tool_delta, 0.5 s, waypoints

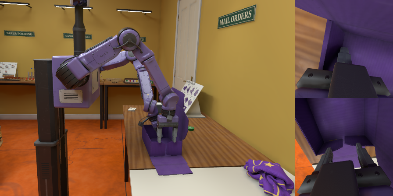R 112 415 1063, 0 100 0, 99 0 17, 66. L 95 481 1289, 33 92 23, 22 16 -96, 0. Base. Camera 1306, 1 19 98, 100 -4 0

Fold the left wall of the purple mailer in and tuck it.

R501500515500500500501 L503483498500500500501 B500500500
